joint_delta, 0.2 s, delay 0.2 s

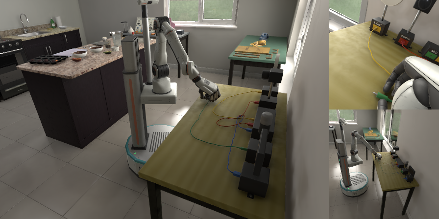R joints 58 2 127 41 48 -87, 420 -298 1, 7 23 -97, 95 -31 0, 8, tips 24 46 155, 25 88 157, 9 62 105, -14 57 94, -31 55 85. Torso joints 395. Base. Camera 221 -1641 681, -8 87 -49, 100 7 -4

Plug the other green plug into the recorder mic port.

R501505504514494489492t500504500i501491500m500500500r500500500l500500500 B500500500
